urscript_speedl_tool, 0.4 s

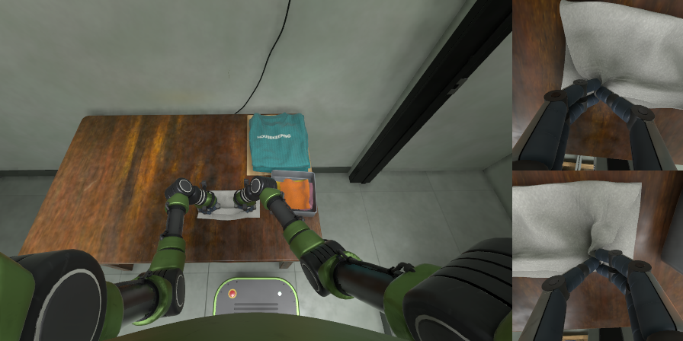R -43 967 365, 1 100 4, 100 -1 4, 0, tips 0 -7 146, 12 5 147, -12 4 147. L -199 967 357, -1 100 4, 100 1 7, 0, tips 0 7 145, 12 -5 147, -12 -4 147. Base. Head 0 60. Camera 1005, 0 87 50, 100 0 0

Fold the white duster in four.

speedl(in_tool([-0.005, 0.001, 0.012, -0.01, -0.03, -0.01]), a=5) # right
rq_move(255) # right
set_thumb([0.000, 0.000, 0.000]) # right
set_index([0.000, 0.000, 0.000]) # right
set_middle([0.000, 0.000, 0.000]) # right
speedl(in_tool([-0.004, 0.000, 0.011, 0.00, -0.01, 0.01]), a=5) # left
rq_move(255) # left
set_thumb([0.000, 0.000, 0.000]) # left
set_index([0.000, 0.000, 0.000]) # left
set_middle([0.000, 0.000, 0.000]) # left
set_base([0.000, 0.000, 0.000])
set_head([0.00, 0.00])
